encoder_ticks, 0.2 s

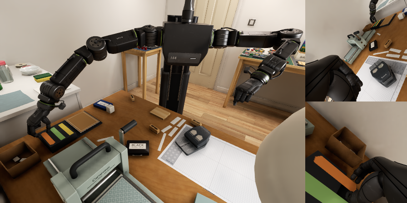R joints 75 65 -112 43 96 -26 25, 522 -670 38, 0 0 -100, 78 -62 0, 24, tips 13 21 105, 20 57 106, 6 58 106, -8 34 55, -18 33 50. L joints 106 66 -116 116 108 -31 -23, 481 168 203, 9 -16 -98, -48 85 -19, 0, tips 18 -37 67, 15 -40 105, 5 -37 63, -9 -34 55, -19 -32 50. Torso joints 688. Base. Camera 999 -198 520, -85 2 -53, 0 100 4
2898,2787,772,2539,3145,1754,2333,24,13,21,105,20,57,106,6,58,106,-8,34,55,-18,33,50,3252,2799,725,3370,3274,1701,1787,0,18,-37,67,15,-40,105,5,-37,63,-9,-34,55,-19,-32,50,688,0,0,2048

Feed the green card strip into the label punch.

2935,2814,760,2582,3102,1738,2366,24,13,22,105,20,57,106,6,58,106,-9,34,55,-18,33,50,3252,2799,725,3371,3273,1701,1788,0,18,-37,68,15,-40,105,5,-37,63,-9,-34,55,-19,-32,51,688,0,0,2048
